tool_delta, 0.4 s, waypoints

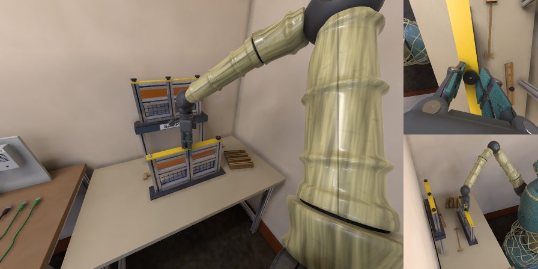R -77 395 593, -3 100 1, 3 -1 100, 33. Base. Head -31 30. Camera 678, 0 50 87, 100 0 0

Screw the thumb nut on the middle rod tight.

R500499500500500497506 B500500500
